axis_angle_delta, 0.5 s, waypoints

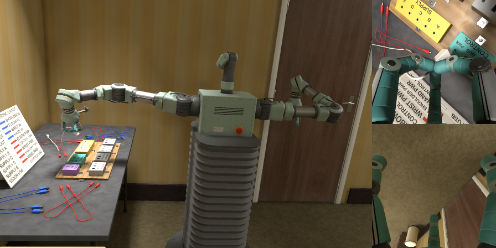R 232 -473 274, 0 0 -100, 100 0 0, 142, tips 0 -82 147, 71 41 147, -71 41 147. L 135 802 190, 48 -2 -88, -41 -89 -20, 2, tips 0 8 130, 8 -2 133, -9 -3 132. Base. Camera -1480 360 719, 96 -10 -27, -9 -99 7

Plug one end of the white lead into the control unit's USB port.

right position: 0.0 0.0 0.0
left position: -4.7 -0.1 -1.5; rotation: 0.39 -0.02 -0.92 31.0; gripper: 0.0; thumb: 0.0 -0.3 -0.2; index: -1.1 0.4 -0.7; middle: 1.0 0.3 -0.7
base: 0.0 0.0 0.0
